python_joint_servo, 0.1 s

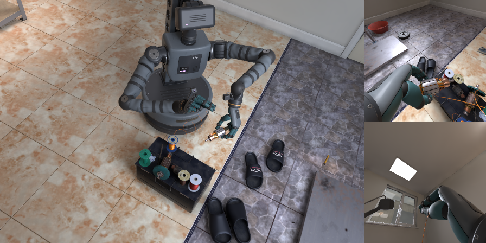R joints 59 42 -65 116 110 52 -37, 512 -43 637, 79 59 20, 4 -37 93, 0, tips 16 44 125, 25 49 125, 7 47 126, -10 43 56, -22 42 51. L joints 117 38 -112 104 83 -55 104, 505 47 433, -2 -53 -85, -91 -34 23, 34, tips 13 -22 124, 24 -72 125, 6 -70 125, -10 -43 56, -22 -42 51. Torso joints 115. Camera 1254 -508 1595, -57 26 -78, 29 95 11
right.servo_j([1.026, 0.738, -1.139, 2.027, 1.921, 0.902, -0.650])
right.gripper.move(0.000)
right.move_thumb(0.016, 0.044, 0.125)
right.move_index(0.025, 0.049, 0.125)
right.move_middle(0.007, 0.047, 0.126)
right.move_ring(-0.010, 0.043, 0.056)
right.move_little(-0.022, 0.042, 0.051)
left.servo_j([2.038, 0.667, -1.946, 1.817, 1.456, -0.959, 1.814])
left.gripper.move(0.034)
left.move_thumb(0.013, -0.022, 0.124)
left.move_index(0.024, -0.072, 0.125)
left.move_middle(0.006, -0.070, 0.125)
left.move_ring(-0.010, -0.043, 0.056)
left.move_little(-0.022, -0.042, 0.051)
torso.move(0.115)

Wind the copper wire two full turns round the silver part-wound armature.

right.servo_j([1.032, 0.749, -1.131, 2.042, 1.967, 0.858, -0.606])
right.move_thumb(0.016, 0.057, 0.121)
right.move_index(0.022, 0.042, 0.122)
right.move_middle(0.006, 0.042, 0.123)
right.move_ring(-0.010, 0.042, 0.056)
right.move_little(-0.022, 0.041, 0.051)
left.servo_j([2.055, 0.684, -1.958, 1.831, 1.522, -0.959, 1.712])
left.gripper.move(0.020)
left.move_thumb(0.018, -0.057, 0.112)
left.move_index(0.021, -0.054, 0.120)
left.move_middle(0.006, -0.053, 0.119)
left.move_ring(-0.011, -0.043, 0.056)
left.move_little(-0.021, -0.041, 0.052)
